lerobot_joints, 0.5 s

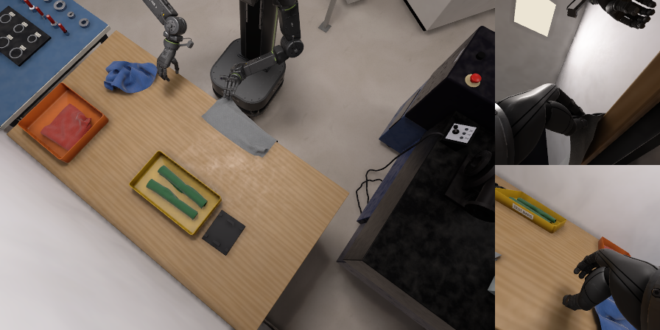R joints 104 22 -111 101 51 -64 106, 586 -8 932, 16 19 -97, 98 -14 14, 40, tips 12 13 105, 17 66 105, 3 66 105, -11 66 102, -23 68 92. L joints -1 23 -36 96 -113 -67 117, 502 205 831, 94 34 -9, -8 -3 -100, 0, tips 13 -31 105, 17 -43 106, 4 -40 106, -10 -38 102, -23 -70 92. Torso joints 651. Base. Camera 1034 676 2095, -24 -16 -96, -55 84 0
{"right_j1.pos": 103.7, "right_j2.pos": 22.5, "right_j3.pos": -110.9, "right_j4.pos": 101.2, "right_j5.pos": 50.6, "right_j6.pos": -63.6, "right_j7.pos": 105.9, "right_grip.pos": 50, "right_thumb_x.pos": 12.4, "right_thumb_y.pos": 12.8, "right_thumb_z.pos": 104.7, "right_index_x.pos": 17.2, "right_index_y.pos": 65.9, "right_index_z.pos": 105.5, "right_middle_x.pos": 3.1, "right_middle_y.pos": 65.5, "right_middle_z.pos": 105.1, "right_ring_x.pos": -10.6, "right_ring_y.pos": 66.0, "right_ring_z.pos": 101.9, "right_little_x.pos": -23.2, "right_little_y.pos": 67.8, "right_little_z.pos": 91.6, "left_j1.pos": -1.2, "left_j2.pos": 22.7, "left_j3.pos": -35.8, "left_j4.pos": 96.2, "left_j5.pos": -112.6, "left_j6.pos": -66.7, "left_j7.pos": 117.1, "left_grip.pos": 0, "left_thumb_x.pos": 13.5, "left_thumb_y.pos": -31.1, "left_thumb_z.pos": 104.6, "left_index_x.pos": 17.5, "left_index_y.pos": -42.9, "left_index_z.pos": 105.7, "left_middle_x.pos": 3.6, "left_middle_y.pos": -40.3, "left_middle_z.pos": 106.0, "left_ring_x.pos": -10.3, "left_ring_y.pos": -38.4, "left_ring_z.pos": 102.3, "left_little_x.pos": -23.0, "left_little_y.pos": -70.2, "left_little_z.pos": 92.2, "t1.pos": 650.6, "forward.pos": 0.0, "left.pos": 0.0, "turn_left.pos": 0.0}

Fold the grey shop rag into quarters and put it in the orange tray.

{"right_j1.pos": 103.7, "right_j2.pos": 22.5, "right_j3.pos": -110.9, "right_j4.pos": 101.2, "right_j5.pos": 50.6, "right_j6.pos": -63.6, "right_j7.pos": 105.9, "right_grip.pos": 50, "right_thumb_x.pos": 12.2, "right_thumb_y.pos": 12.3, "right_thumb_z.pos": 104.6, "right_index_x.pos": 17.1, "right_index_y.pos": 66.0, "right_index_z.pos": 105.5, "right_middle_x.pos": 3.2, "right_middle_y.pos": 65.6, "right_middle_z.pos": 105.1, "right_ring_x.pos": -10.5, "right_ring_y.pos": 66.1, "right_ring_z.pos": 101.9, "right_little_x.pos": -23.2, "right_little_y.pos": 67.2, "right_little_z.pos": 91.5, "left_j1.pos": -1.2, "left_j2.pos": 22.6, "left_j3.pos": -35.9, "left_j4.pos": 95.8, "left_j5.pos": -112.7, "left_j6.pos": -66.8, "left_j7.pos": 117.4, "left_grip.pos": 0, "left_thumb_x.pos": 18.4, "left_thumb_y.pos": -68.4, "left_thumb_z.pos": 81.4, "left_index_x.pos": 15.4, "left_index_y.pos": -19.7, "left_index_z.pos": 93.4, "left_middle_x.pos": 4.7, "left_middle_y.pos": -28.1, "left_middle_z.pos": 98.8, "left_ring_x.pos": -10.3, "left_ring_y.pos": -38.6, "left_ring_z.pos": 102.3, "left_little_x.pos": -23.1, "left_little_y.pos": -70.3, "left_little_z.pos": 92.2, "t1.pos": 650.6, "forward.pos": 0.0, "left.pos": 0.0, "turn_left.pos": 0.0}
